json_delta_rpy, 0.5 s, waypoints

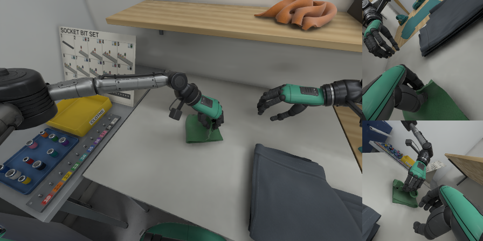R 502 -219 929, 10 39 -92, 18 90 40, 34, tips 14 22 124, 21 71 126, 4 71 125, -12 72 122, -27 74 109. L 480 -38 860, 8 -8 -99, 6 100 -8, 2, tips 14 -43 122, 15 -61 125, 3 -59 126, -12 -53 122, -28 -54 110. Base. Head 8 42. Camera 139 11 1287, 64 10 -76, 14 -99 -2

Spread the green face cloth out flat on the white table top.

{"right": {"position": {"x": 0.0, "y": 0.1, "z": 0.0}, "thumb": {"thumb_x": 0.2, "thumb_y": -0.1, "thumb_z": 0.0}, "index": {"index_x": 0.0, "index_y": 0.1, "index_z": 0.0}, "middle": {"middle_x": 0.0, "middle_y": 0.1, "middle_z": 0.0}, "ring": {"ring_x": 0.0, "ring_y": -0.6, "ring_z": 0.0}, "little": {"little_x": 0.0, "little_y": -0.5, "little_z": 0.0}}, "left": {"position": {"x": -1.9, "y": 15.0, "z": 19.2}, "rotation": {"roll": -4.6, "pitch": 0.6, "yaw": 2.1}, "grip": 0.00, "thumb": {"thumb_x": 6.0, "thumb_y": -30.0, "thumb_z": -17.0}, "index": {"index_x": 4.2, "index_y": 23.1, "index_z": -9.4}, "middle": {"middle_x": 1.7, "middle_y": 12.4, "middle_z": -5.9}, "ring": {"ring_x": 0.1, "ring_y": 0.8, "ring_z": -0.2}, "little": {"little_x": 0.1, "little_y": 0.1, "little_z": 0.0}}, "head": {"pan": -0.1, "tilt": 0.0}}
